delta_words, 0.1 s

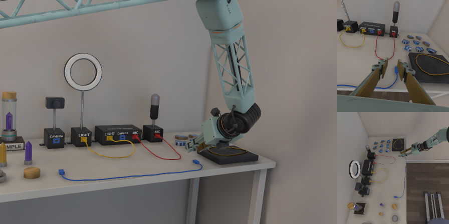R 143 367 1357, -35 55 76, 91 0 42, 37. Base. Camera 447, 1 17 99, 100 -8 0

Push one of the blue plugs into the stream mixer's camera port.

R right 28 down 10 near 23 tipaway 0 B500500500
